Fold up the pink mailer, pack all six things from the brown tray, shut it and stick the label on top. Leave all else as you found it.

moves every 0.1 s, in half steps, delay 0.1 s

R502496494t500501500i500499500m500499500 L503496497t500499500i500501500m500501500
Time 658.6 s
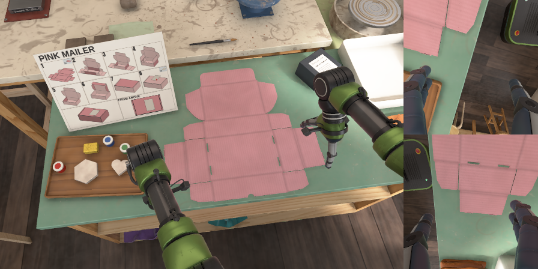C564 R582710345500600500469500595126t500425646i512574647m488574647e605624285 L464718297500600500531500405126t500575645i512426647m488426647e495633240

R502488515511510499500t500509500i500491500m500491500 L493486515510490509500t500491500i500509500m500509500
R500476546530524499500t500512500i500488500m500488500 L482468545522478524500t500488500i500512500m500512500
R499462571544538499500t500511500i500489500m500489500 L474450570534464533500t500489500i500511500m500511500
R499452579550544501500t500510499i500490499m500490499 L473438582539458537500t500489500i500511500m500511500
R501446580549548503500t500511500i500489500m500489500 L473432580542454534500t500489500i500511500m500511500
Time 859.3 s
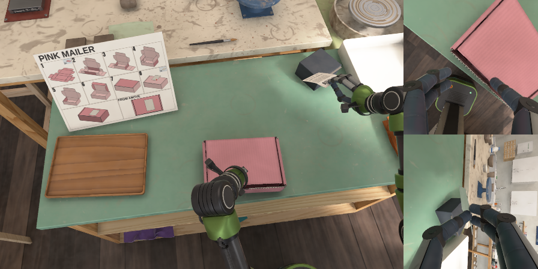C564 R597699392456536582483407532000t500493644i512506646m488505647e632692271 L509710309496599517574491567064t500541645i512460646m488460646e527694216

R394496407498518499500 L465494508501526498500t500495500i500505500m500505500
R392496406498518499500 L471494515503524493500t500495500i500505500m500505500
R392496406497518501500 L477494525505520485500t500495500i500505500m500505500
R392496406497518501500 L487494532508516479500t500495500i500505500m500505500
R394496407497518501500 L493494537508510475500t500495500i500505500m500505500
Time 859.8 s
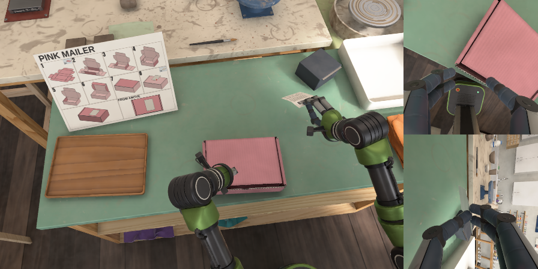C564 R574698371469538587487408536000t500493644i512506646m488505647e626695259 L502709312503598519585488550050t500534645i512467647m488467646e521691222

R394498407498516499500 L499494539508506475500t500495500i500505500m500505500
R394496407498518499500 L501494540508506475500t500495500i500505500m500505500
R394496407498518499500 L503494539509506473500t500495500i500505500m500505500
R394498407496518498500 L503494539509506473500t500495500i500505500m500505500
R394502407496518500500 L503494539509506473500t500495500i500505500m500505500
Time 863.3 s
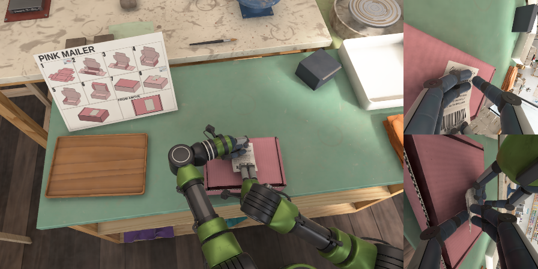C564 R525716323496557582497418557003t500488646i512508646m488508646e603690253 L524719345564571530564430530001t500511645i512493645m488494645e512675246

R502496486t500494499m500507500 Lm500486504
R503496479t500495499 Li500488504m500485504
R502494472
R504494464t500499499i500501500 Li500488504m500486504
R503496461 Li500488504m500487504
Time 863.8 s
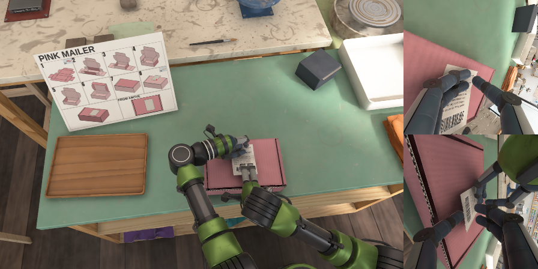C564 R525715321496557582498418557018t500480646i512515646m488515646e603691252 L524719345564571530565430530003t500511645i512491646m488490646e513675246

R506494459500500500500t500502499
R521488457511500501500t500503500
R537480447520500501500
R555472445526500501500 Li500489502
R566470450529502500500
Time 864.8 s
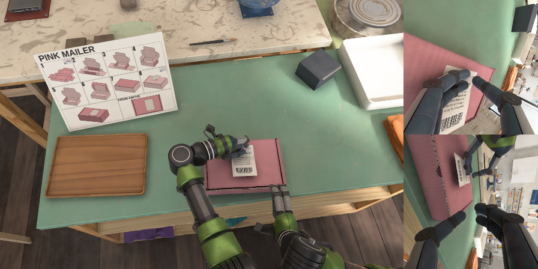C564 R546706304495534594498406534015t500483645i512515646m488515647e627698240 L524719345564571530565430530004t500511645i512491647m488490647e512675246

R555486497515502501500
R532492498 Lm500490503
hold
hold
hold
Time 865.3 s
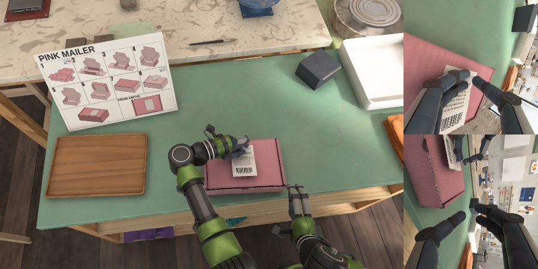C564 R556704303496526596499403526015t500483645i512515646m488515647e638698237 L524719345564571530565430530004t500511645i512490647m488489647e512675246

hold
Lm500491502
R501502503
hold
hold
R502502501 Li500488503
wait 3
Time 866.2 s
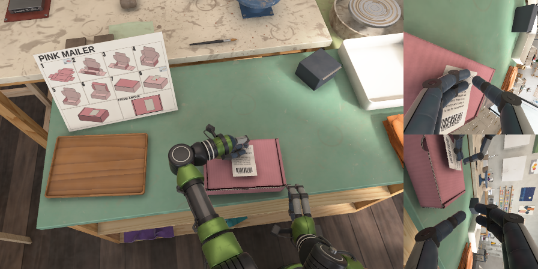C564 R556704304496526596499403526015t500483645i512515646m488515647e638698237 L524719345563571530565430530003t500511645i512491647m488490647e512675246

L504496487m500491503
L505482471
L505478449
L504484436i500494501m500498500
L505500449i500503499m500506498
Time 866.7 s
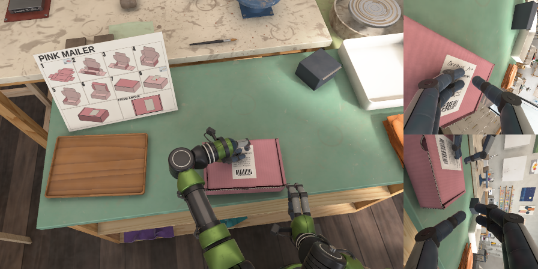C564 R556705305496526596499403526015t500483645i512515646m488515647e638699237 L524717340564571530564430530013t500511645i512480649m488482649e514679241

L503514470i500509497m500508497
L502524492i500510498
L503526499i500507498
L502518501
L504510497
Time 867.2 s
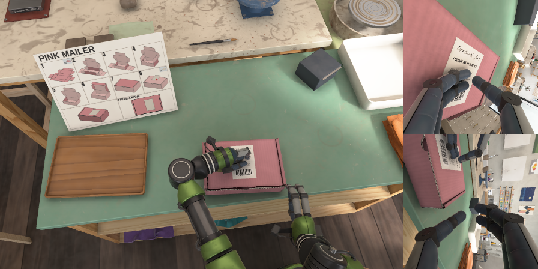C564 R556704304496526596499403526015t500483645i512515646m488515647e638698237 L524719335564571530564429530002t500511645i512492646m488492646e515683236

L504492487
L507476472i500495502m500496502
L505472452i500495502m500496502
L504480440i500498501m500499501
L504500451
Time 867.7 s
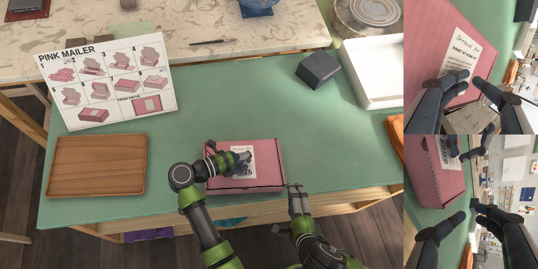C564 R556705304496526596499403526015t500483645i512515646m488515647e638698237 L525716330564571530564429530004t500511645i512489647m488489647e517686232

L502516472i500501499
L502526492m500501499
L502526501i500501500
L502518501
Li500498501
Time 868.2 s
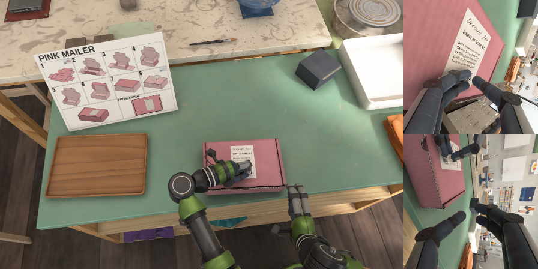C564 R556704304496526596499403526015t500483645i512515646m488515647e638698237 L525720325564570530564429530001t500511645i512493645m488492646e518688227

Lm500497501
Li500494502m500496502
Lm500495502
Li500493502m500494502
Li500492503m500493502
L503502499t500504500i500487503m500489502
L497474496t500513500i500476502m500478502
L486446493t500520500i500468501m500469501
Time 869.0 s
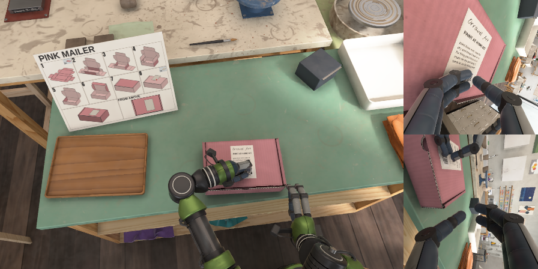C564 R556704304496526596499403526015t500483645i512515646m488515647e638698237 L525720325564571530564429530004t500513645i512492646m488491646e518688227

L460436485t500519500i500464498m500468499
L437442479i500485499m500487499
L420456473i500500499m500500499
L414464472i500508501m500506500
L412468471
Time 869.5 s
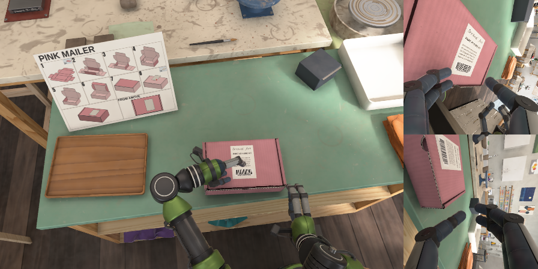C564 R556704304496526596499403526015t500483645i512515646m488515647e638698237 L513708321564571530564429530054t500534645i512462646m488463646e514687227

L415470473
L427474476
L446478483
L470486488
hold
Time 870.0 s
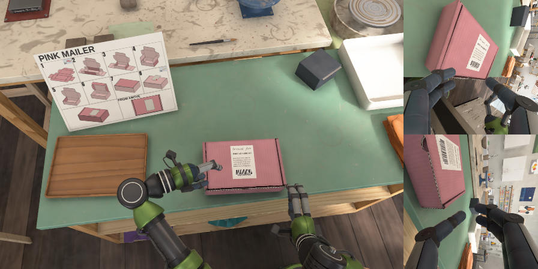C564 R556704304496526596498403526015t500483645i512515646m488515647e639698237 L496702316564570530564429530050t500534645i512467647m488467646e506683228

L499498497
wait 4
L504498500
L505496498
hold
hold
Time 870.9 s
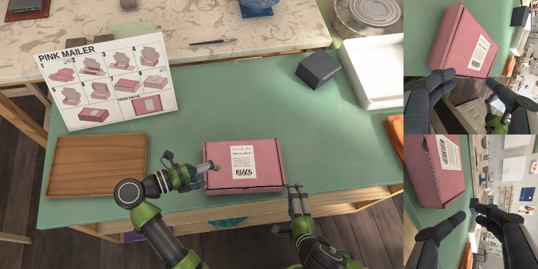C564 R556704304496526596498403526015t500483645i512515646m488515647e639698237 L496702316564571530564429530050t500534645i512467647m488467646e505683229

hold
L503500499
hold
hold
L503498499
hold
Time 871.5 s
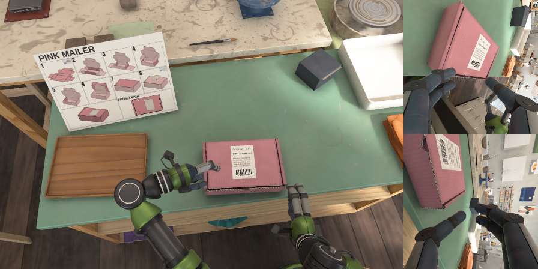C564 R556704304496526596498403526015t500483645i512515646m488515647e639698237 L496702316564571530564429530050t500534645i512467647m488467646e505683228

hold
hold
hold
hold
hold
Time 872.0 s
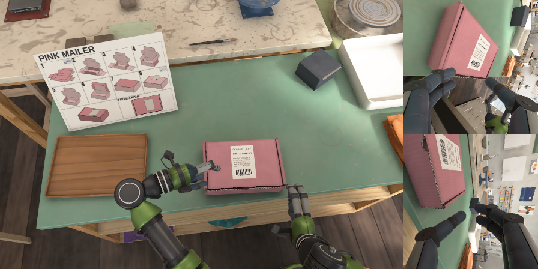C564 R556704304496526596498403526015t500483645i512515646m488515647e639698237 L496702316564571530564429530050t500534645i512467647m488467646e505683228

done
